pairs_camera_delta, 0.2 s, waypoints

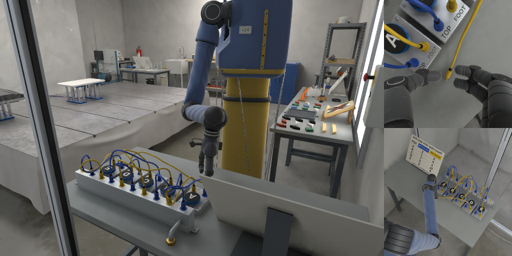R 57 199 1047, -11 94 33, -7 -34 94, 24, tips 0 -24 159, 15 22 160, -15 23 160. Base. Camera 605, 0 -94 -34

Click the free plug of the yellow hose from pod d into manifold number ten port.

position x=+0 y=+10 z=+3 rotation rx=+0.1 ry=+0.4 rz=+0.2 grip=+1 thumb thumb_x=+0 thumb_y=-1 thumb_z=+0 index index_x=+0 index_y=+0 index_z=+0 middle middle_x=+0 middle_y=+0 middle_z=+0
